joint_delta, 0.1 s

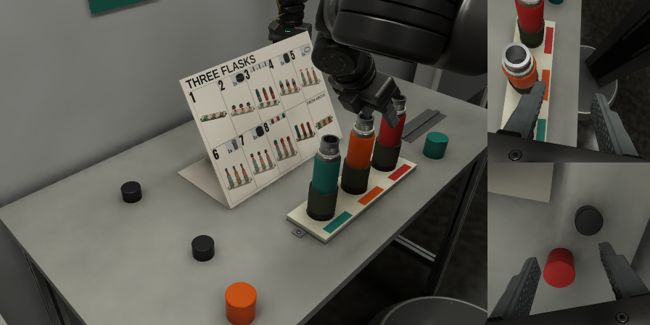R joints 104 37 -126 77 -66 17 -131, 594 -393 136, -1 0 -100, 99 -16 -1, 62. L joints 112 29 -114 122 -37 34 -116, 358 68 256, -43 -44 -79, -76 64 6, 48. Torso joints 759. Base. Camera 434 860 687, 19 -79 -58, -97 -23 0

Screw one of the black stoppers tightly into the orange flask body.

R433460494403541502492500 L542558466507442523449500 B500500500
